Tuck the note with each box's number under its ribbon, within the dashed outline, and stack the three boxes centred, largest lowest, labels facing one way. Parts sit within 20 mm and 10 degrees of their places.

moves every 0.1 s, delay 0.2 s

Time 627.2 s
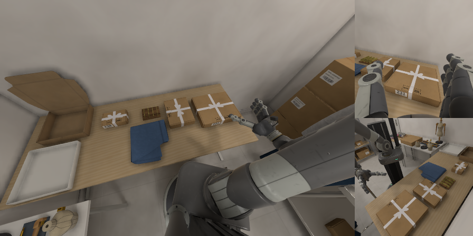C557 R597639355454507588588495547152t500408676i530590678m500590678r470590678e599542276

hold
Ri500503499r500503499
Ri500513494r500513494
Ri500520490r500520490
Ri500528483r500528483
Ri500521485r500521485
Ri500511491r500511491
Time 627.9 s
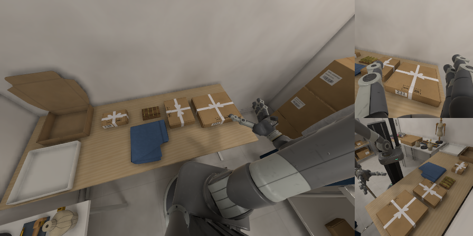C557 R597639355454507588588495547152t500408676i530606671m500590678r470606671e599542276

Ri500505496r500505496
hold
Rt500501500i500507494m500499500r500507494
R502501506498500496500t500509500m500491500
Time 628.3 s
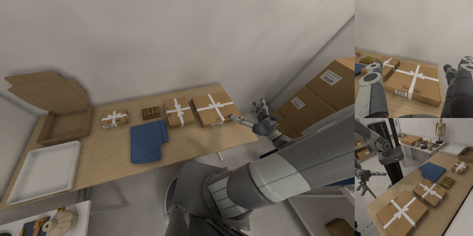C557 R597639355454507588588495547152t500407676i530619662m500590678r470619662e599542276

R505502515495499489500t500512500m500488500
R506503520492498483500t500511499m500489499
R507504520490498480500t500509499m500490499
R506503518489497477500t500507500m500489500
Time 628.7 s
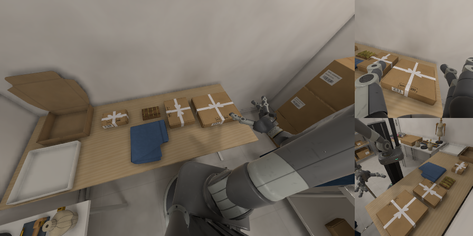C557 R599640359454517587587488548139t500417677i530624657m500580679r470624657e596540278

R503504515489496474500t500507500m500488500
R501506513489494472500t500507500m500488500
R501507513489492472500t500507500m500488500
R503507517490490472500t500508500m500488500
